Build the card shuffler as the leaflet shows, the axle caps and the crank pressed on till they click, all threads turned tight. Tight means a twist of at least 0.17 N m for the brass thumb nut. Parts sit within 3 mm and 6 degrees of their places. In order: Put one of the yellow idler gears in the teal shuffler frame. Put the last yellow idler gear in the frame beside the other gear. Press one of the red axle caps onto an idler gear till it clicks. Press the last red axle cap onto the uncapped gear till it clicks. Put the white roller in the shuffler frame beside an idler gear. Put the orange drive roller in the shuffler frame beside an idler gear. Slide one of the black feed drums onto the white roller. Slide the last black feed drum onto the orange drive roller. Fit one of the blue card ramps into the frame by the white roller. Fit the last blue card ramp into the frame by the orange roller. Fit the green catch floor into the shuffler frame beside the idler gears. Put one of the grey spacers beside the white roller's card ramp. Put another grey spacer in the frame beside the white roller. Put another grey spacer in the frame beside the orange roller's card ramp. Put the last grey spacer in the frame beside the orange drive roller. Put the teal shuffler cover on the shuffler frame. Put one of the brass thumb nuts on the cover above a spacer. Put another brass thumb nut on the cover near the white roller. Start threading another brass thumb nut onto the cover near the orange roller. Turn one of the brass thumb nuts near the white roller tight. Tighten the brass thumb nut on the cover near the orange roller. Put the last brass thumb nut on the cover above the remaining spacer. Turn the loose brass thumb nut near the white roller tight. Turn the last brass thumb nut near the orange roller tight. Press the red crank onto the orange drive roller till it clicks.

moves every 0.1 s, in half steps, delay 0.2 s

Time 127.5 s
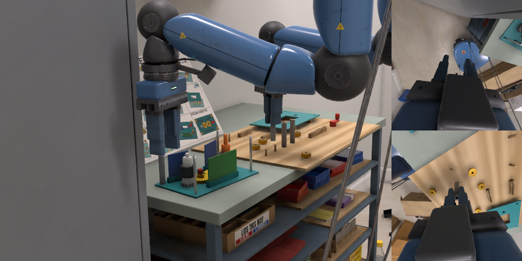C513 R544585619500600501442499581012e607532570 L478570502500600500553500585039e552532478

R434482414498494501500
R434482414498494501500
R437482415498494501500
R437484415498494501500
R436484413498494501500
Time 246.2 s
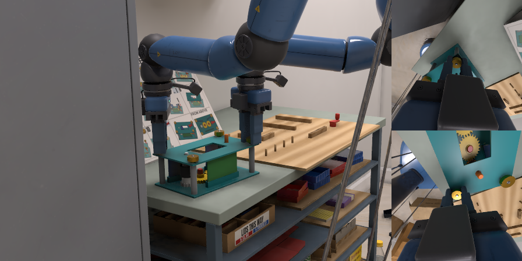C513 R527590584500600500458500591023e606532571 L472589570500600500526500597022e524523509

R504500499500606500500 L500500500500606500500
R503500498499606498500 L500500500500606500500
R502500499499606498500 L500500500500608500500
R500500500500606500500 L499500498499608498500
R500500500500606500500 L499500498499606498500
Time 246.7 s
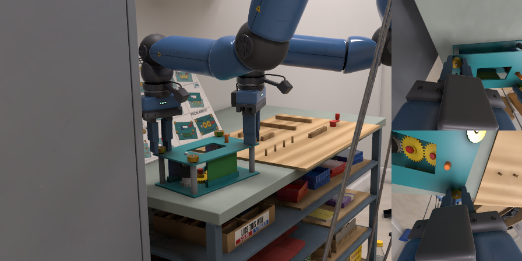C513 R527590584500600500556500583022e606532571 L472589570500600500596500528022e524523509

R500500500500606500500 L499500498500606500500
R500500500500606500500 L499500498500606500500
R500500500500608500500 L499500498500606500500
R500500500500606500500 L499500498500606500500
R500500500500606500500 L499500498500606500500
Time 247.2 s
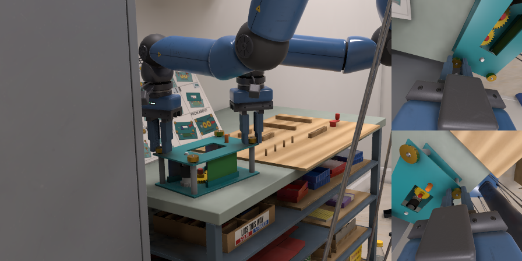C513 R527590584500600500600500496022e606532571 L472589570500600500574500433022e524523509

R500500500500606500500 L497500500500606500500
R500500500500606500500 L497500500500606500500
R502500499500608500500 L497500500500608500500
R503500500500608500500 L499500498500610500500
R501500502500582500500 L499500498500584500500
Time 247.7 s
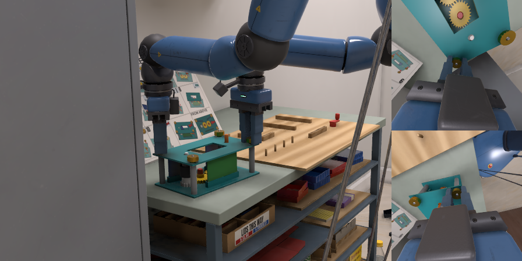C513 R527590584500600500549500413022e606532571 L472589570500600500482500402022e524523509

R501500502500540500500 L500500497499542498500
hold
hold
R500500503502504499510 L500500497500500500515
R500500503502504499509
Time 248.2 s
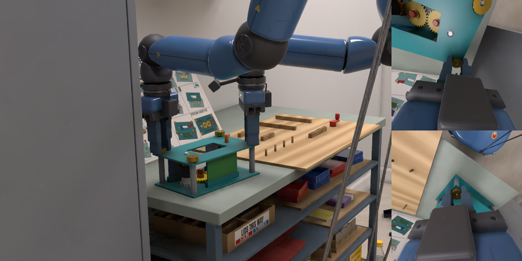C513 R527590584500600499504499400022e606532571 L472589570500600500438500422024e524523509

hold
R498500501501502502500
hold
hold
R501494502 L501496502
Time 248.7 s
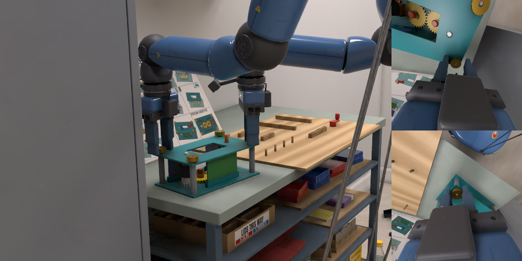C513 R527590584500600500503500400031e606532571 L472589569500600500438500422039e524523509

R501472502 L505476497500498500500
R505448504 L514456488500494500500
R518436522500494500500 L535462470500482500500
R534440544500488500500 L555478456500470500500
R551470565500484500500 L565490449498466501500
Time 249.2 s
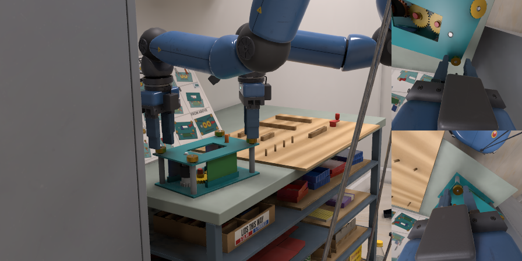C513 R528582585499600500503500400031e607532570 L474583568500600500441500419039e527525505

R560500578500482500500 L565496446498464501500
R563514585500480500500 L561500444500464500500
R561516586502478499500 L557500442499464498500
R561516586502478499500 L552500436499464498500
R561516586503478500500 L545500429500464500500
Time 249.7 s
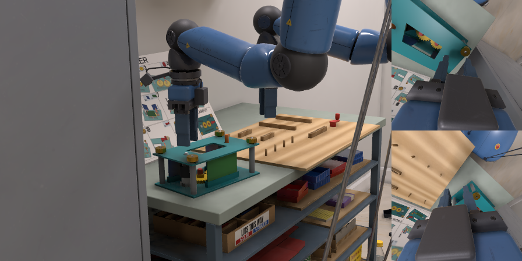C513 R544578607499600499522499402031e613532567 L493581551500600500474500403039e542531489

R563516585503480500500 L539500423500464500500
R565516584500480500500 L533500418499466498500
R563516585500478500500 L522500413499466498500
R561516586502478499500 L515502411499466498500
R563516588502478499500 L510502410500466500500
